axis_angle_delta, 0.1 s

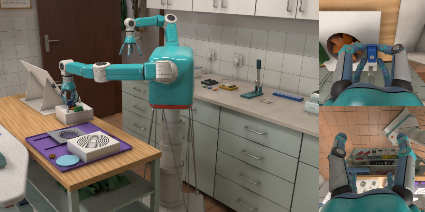R 326 -419 288, 0 0 -100, 0 100 0, 126, tips 0 -73 123, 72 0 123, 0 72 123, -72 0 123. L 605 95 87, 1 0 -100, 100 -7 1, 38, tips 0 26 122, 26 0 123, 0 -26 123, -26 0 122. Base. Camera -89 1948 710, 8 -94 -32, -100 -9 1

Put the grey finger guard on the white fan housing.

right position: 0.0 0.0 0.0; index: 0.0 0.0 0.0; ring: 0.0 0.0 0.0
left position: 0.0 0.0 0.3; gripper: 4.2; thumb: 0.0 0.2 0.1; index: 0.2 0.0 0.1; middle: 0.0 -0.3 0.0; ring: -0.2 0.0 0.1
base: 0.0 0.0 0.0
